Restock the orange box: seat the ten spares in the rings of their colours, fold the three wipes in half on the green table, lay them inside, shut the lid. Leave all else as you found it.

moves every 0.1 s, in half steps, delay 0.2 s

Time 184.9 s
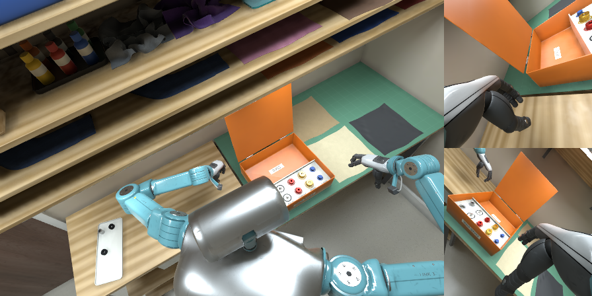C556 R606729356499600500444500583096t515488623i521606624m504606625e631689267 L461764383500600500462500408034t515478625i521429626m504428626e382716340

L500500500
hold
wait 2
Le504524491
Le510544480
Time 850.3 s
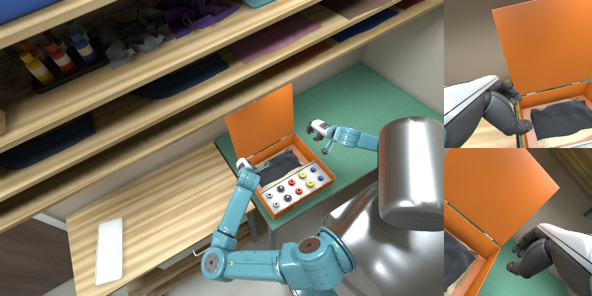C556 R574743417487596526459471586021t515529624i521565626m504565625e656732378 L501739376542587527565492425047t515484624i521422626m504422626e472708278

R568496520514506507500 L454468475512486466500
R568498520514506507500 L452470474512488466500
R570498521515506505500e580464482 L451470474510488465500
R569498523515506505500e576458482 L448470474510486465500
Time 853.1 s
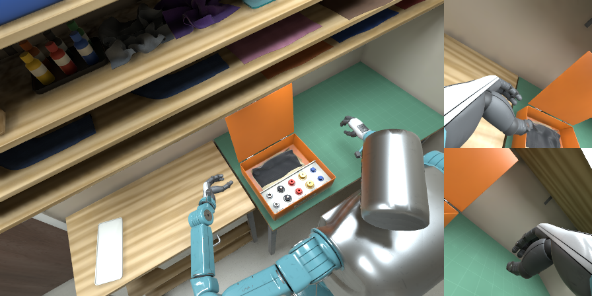C556 R613756430481582554472442577021t515529624i521565626m504565625e685750342 L473734362574535558568461437047t515484624i521422626m504422626e469704247

hold
B499504495
B498513486
L498500499 B497523476
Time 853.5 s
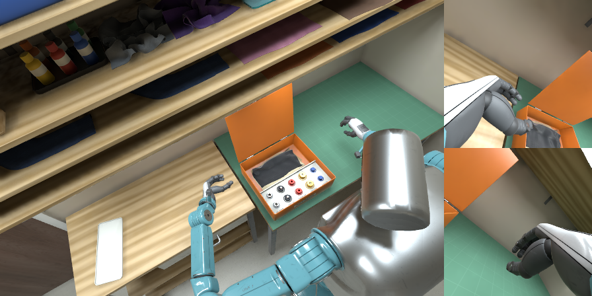C556 R614756430481582554473442577021t515529624i521565626m504565625e685749341 L473734362574535558567461437047t515484624i521422626m504422626e468704247

B496532467
B495540458
B494547450
B494553444
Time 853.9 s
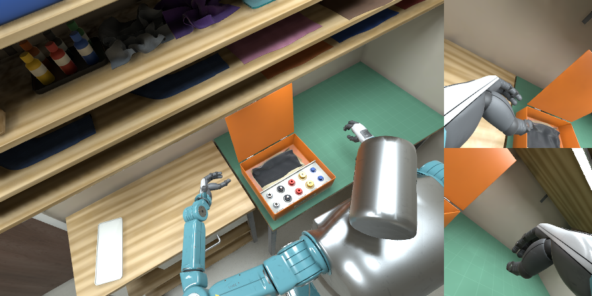C556 R616756420486582556481442579021t515529624i521565626m504565625e678749324 L469734366579535550561461431047t515484624i521422626m504422626e454704252

B494559439
B493563434
B493566431
B494567429
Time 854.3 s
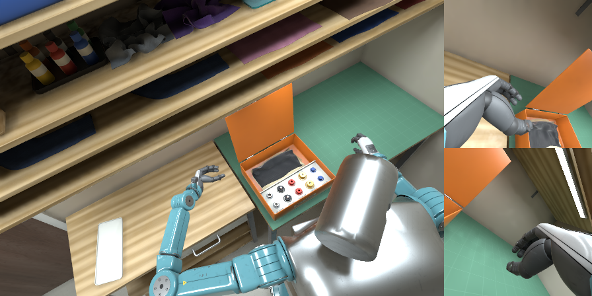C556 R618756400497582557496442582021t515529624i521565626m504565625e662749294 L464734374587535535547461421047t515484624i521422626m504422626e427704265

B494567429
B494566430
B494564433
B494560437
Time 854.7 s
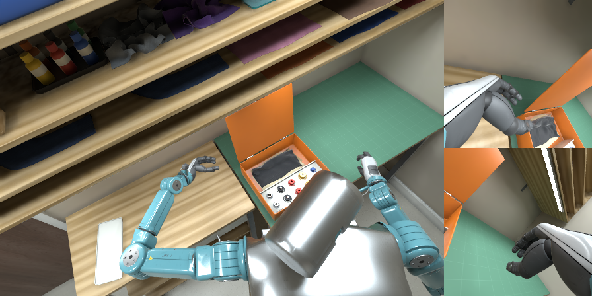C556 R616756376509582557513442581021t515529624i521565626m504565625e635749264 L460734385593535515529461412047t515484624i521422626m504422626e401704287

B494555442
B494549448
B495542456
B496534464
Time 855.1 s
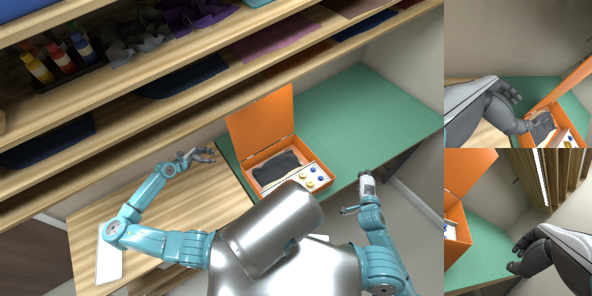C556 R610756358520582554528442577021t515529624i521565626m504565625e609749244 L458734395594535498512461409047t515484624i521422626m504422626e382704308

B496525473
B497516482
B499507492
hold
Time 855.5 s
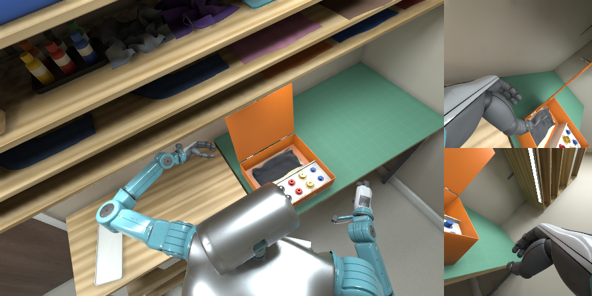C556 R606756349524582552534442574021t515529624i521565626m504565625e595749236 L458734399593535490504461408047t515484624i521422626m504422626e375704320

hold
hold
hold
hold
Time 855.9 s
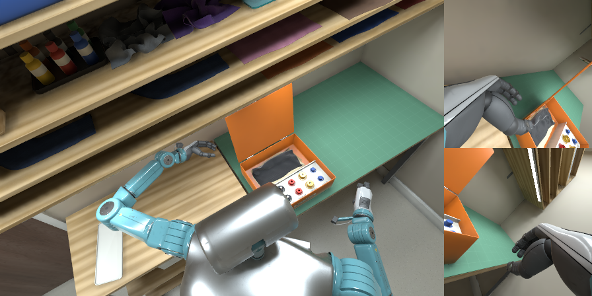C556 R606756349524582552535442574021t515529624i521565626m504565625e595749235 L458734399593535490504461408047t515484624i521422626m504422626e375704320

hold
L499490506495500497500
L497476512488500492500
L498464521481500489500
L500454527476500486500
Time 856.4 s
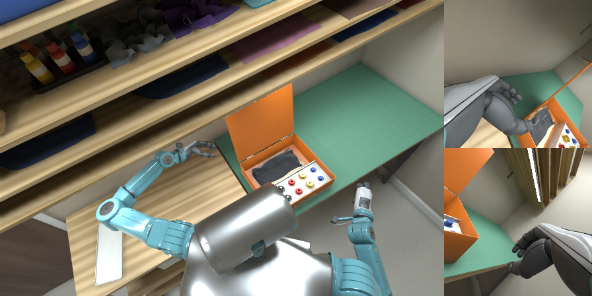C556 R606756349524582552535442574021t515529624i521565626m504565625e595749235 L458732400594533489504459409047t515484624i521422626m504422626e375705321

L503450530472502484500
L507450530470502483500
L511452532469500482500
L515454532469500482500
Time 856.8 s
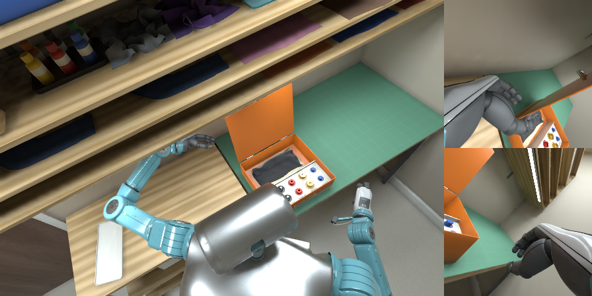C556 R606756349524582552535442574021t515529624i521565626m504565625e595749235 L458722406596521483498443418047t515484624i521422626m504422626e381711329

L520456532469500482500
L524458534470500483500
L528462534470500483500
L535466533470500483500
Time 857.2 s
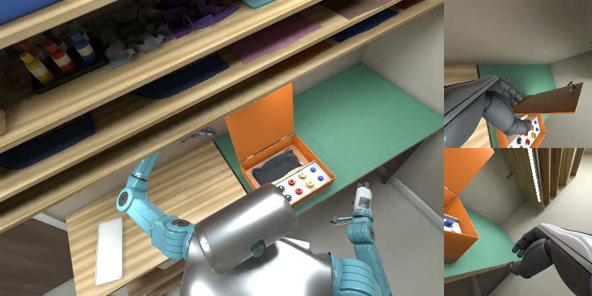C556 R606756349524582552535442574021t515529624i521565626m504565625e594749235 L462712412598504480489427433047t515484624i521422626m504422626e389713340

L540470531472498484500
L544476528474498485500
L541482525479500488500
L539488521483500489500
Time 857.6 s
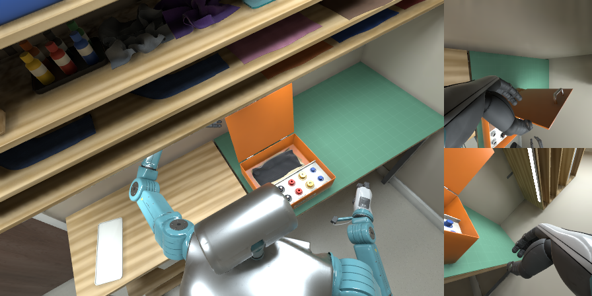C556 R606756349524582552535442574021t515529624i521565626m504565625e594749235 L468705418598490481481417448047t515484624i521422626m504422626e396713347

L531492515487500494500
L522498509493500496500
L511498505496498498500
hold
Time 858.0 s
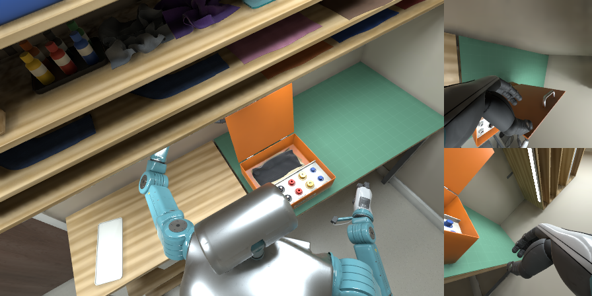C556 R606756349524582552535442574021t515529624i521565626m504565625e594749235 L476702423596480483474412459047t515484624i521422626m504422626e404713353

hold
hold
L509500504
L517498511498500499500
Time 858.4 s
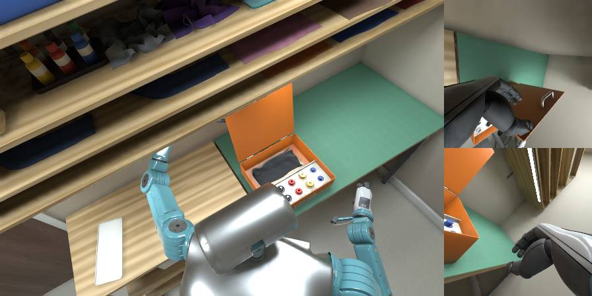C556 R606756349524582552535442574021t515529624i521565626m504565625e595749235 L477702423596479484474412460047t515484624i521422626m504422626e405713354

L530498517496500498500
L537496520495500497500
L543498521495500497500
L542496523497500496500
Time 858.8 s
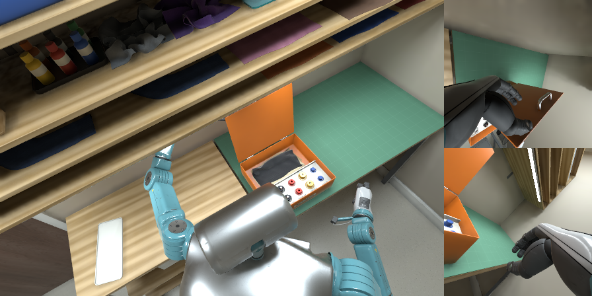C556 R606756349524582552535442574021t515529624i521565626m504565625e595749235 L482701426596478484473412462047t515484624i521422626m504422626e408713356

L542498523497500496500
L543498521495500497500
L543500521495498497500
L544500519496498498500
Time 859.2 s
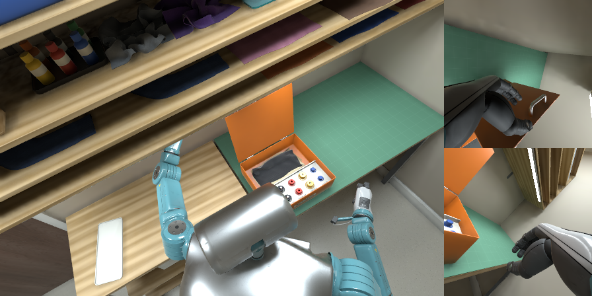C556 R606756349524582552535442574021t515529624i521565626m504565625e594749235 L492701431595475484471411465047t515484624i521422626m504422626e419710361

L539500515
L534500508
L525500503
L519500503
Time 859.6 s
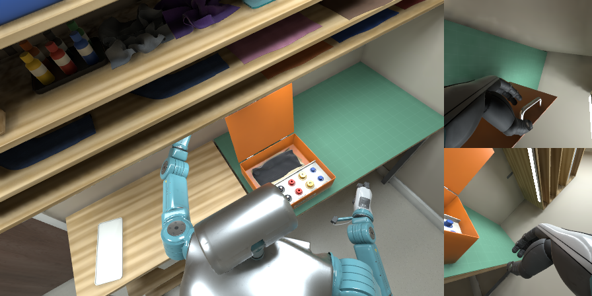C556 R606756349524582552535442574021t515529624i521565626m504565625e594749235 L500701434595474485470411466047t515484624i521422626m504422626e426709364

L510500503
hold
hold
hold
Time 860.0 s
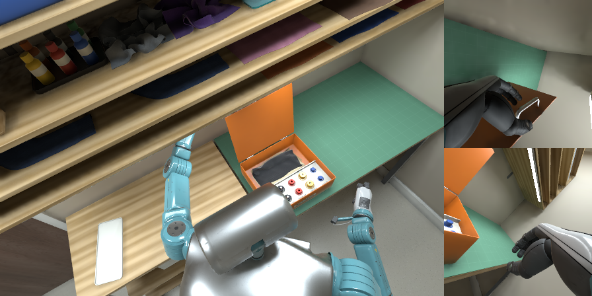C556 R606756349524582552535442574021t515529624i521565626m504565625e594749235 L503701435595474485470411466047t515484624i521422626m504422626e428709365

L502500501
L504500500
L508500502
L510500503
L512498503
L513498502
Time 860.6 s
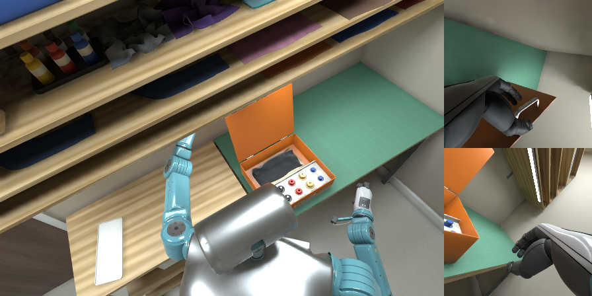C556 R606756349524582552535442574021t515529624i521565626m504565625e595749235 L504701435595474485470411466047t515484624i521422626m504422626e429708365

L513500502
L510500503498500499500
L508500502
L506500501
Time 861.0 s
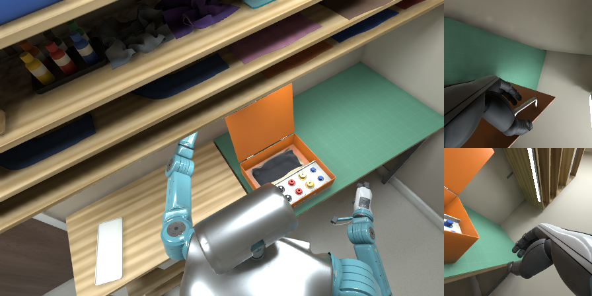C556 R606756349524582552535442574021t515529624i521565626m504565625e595749235 L507700436595473486470411467047t515484624i521422626m504422626e431708365

hold
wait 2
Lt500494500i500505500m500506500
hold
Li500506500m500506500
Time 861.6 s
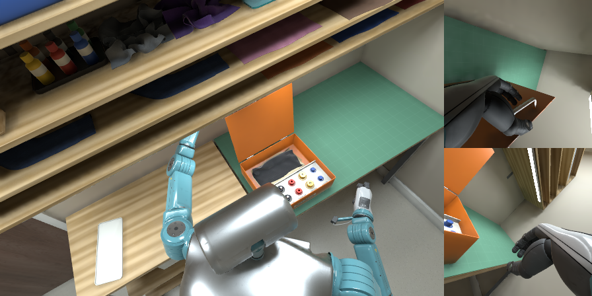C556 R606756349524582552535442574021t515529624i521565626m504565625e595749235 L507700436595473486470411467047t515484624i521422626m504422626e432708366

Lt500496500i500506500m500506500
Lt500496500i500506500m500506500
Li500506500m500506500
Lt500496500i500506500m500506500
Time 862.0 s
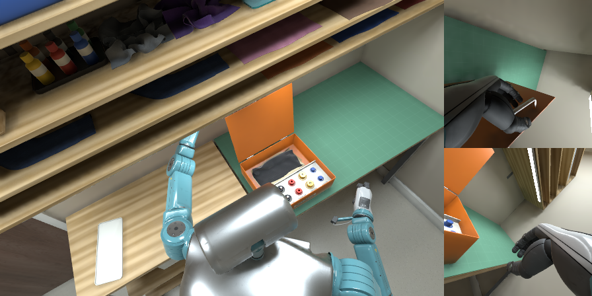C556 R606756349524582552535442574021t515529624i521565626m504565625e595749235 L507700436595473486470411467032t515477624i521430626m504431626e432708366

Lt500496500i500506500m500506500
Lt500496500i500501500m500506500
Lt500495500m500506499
Lt500495500m500506499
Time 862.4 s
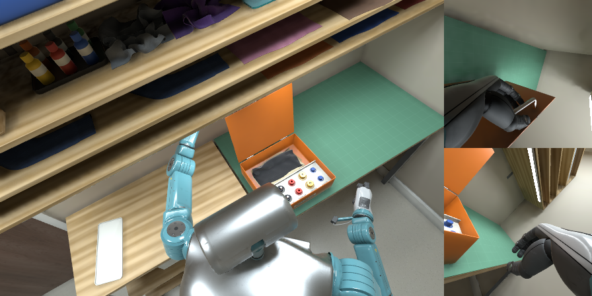C556 R606756349524582552535442574021t515529624i521565626m504565625e595749235 L507701436595473486470411467021t515473624i521436626m504438626e432708366

Lt500495500m500506500
Lt500495500m500505500
Lt500495500m500505500
Lt500495500
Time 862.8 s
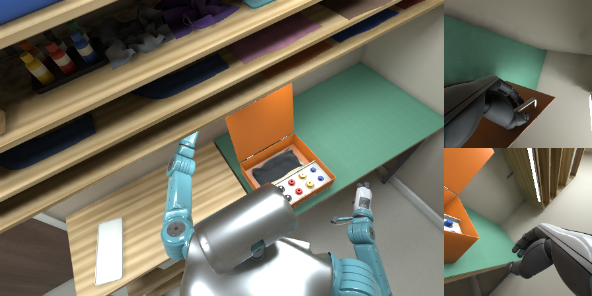C556 R606756349524582552535442574021t515529624i521565626m504565625e595749235 L507700436595473486470411467013t515468624i521435626m504445625e432708366

Lt500495500
Lt500495500
Lt500495500
Lt501489496i499510497m500504498
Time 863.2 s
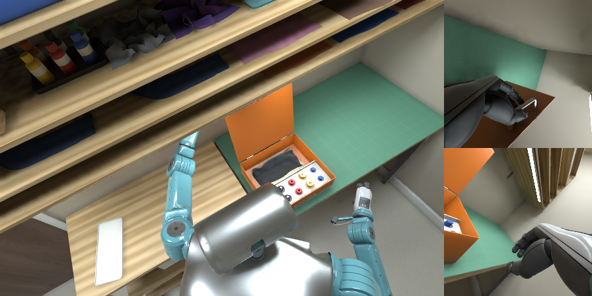C556 R606756349524582552535442574021t515529624i521565626m504565625e595749235 L507700436595473486470411467004t516461625i521435626m504450625e432708366

Lt502476488i499519493m501508495
Lt504466480i499526489m501511493
Lt504468482m501509495
Lt503469483
